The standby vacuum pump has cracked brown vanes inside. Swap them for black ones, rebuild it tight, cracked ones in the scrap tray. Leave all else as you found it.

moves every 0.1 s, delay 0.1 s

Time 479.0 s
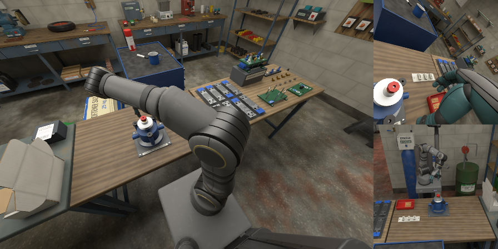C551 R458592343500600500544500590060t513503604i520575605m505576605e517546279

hold
hold
hold
hold
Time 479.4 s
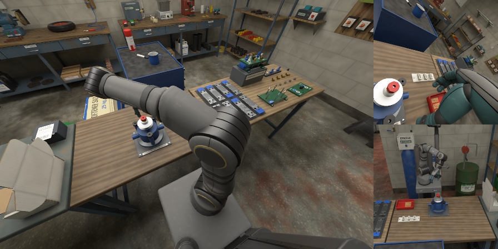C551 R458592343500600500545500590060t513503604i520575605m505576605e517546279

hold
hold
hold
hold
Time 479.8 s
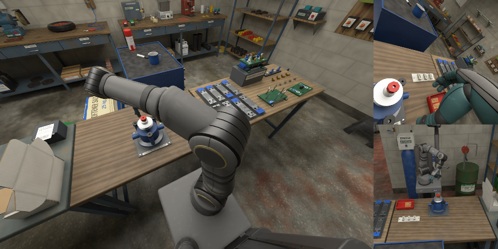C551 R458592343500600500545500589060t513503604i520575605m505576605e517546279

done
